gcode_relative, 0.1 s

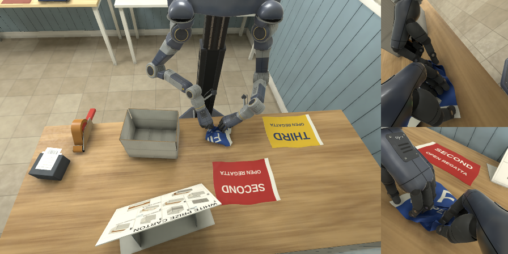R 386 -41 832, 0 34 -94, 98 20 7, 0, tips 15 39 125, 16 53 126, 7 45 63, -10 43 56, -22 41 51. L 383 52 816, 0 0 -100, -4 100 0, 31, tips 15 -24 124, 21 -70 125, 4 -70 125, -12 -70 122, -28 -72 109. Base. Camera 973 -227 1745, -54 6 -84, 5 100 3

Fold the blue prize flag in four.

T2 G91 G1 X0.0 Y0.0 Z0.0 A0.0 B0.0 C0.0 S23.3
T2 M100 (thumb) 0.1 -1.8 0.0
T2 M100 (index) 0.0 1.9 0.0
T2 M100 (middle) 0.0 2.2 -0.1
T2 M100 (ring) 0.0 2.8 -0.4
T2 M100 (little) 0.9 2.5 0.0
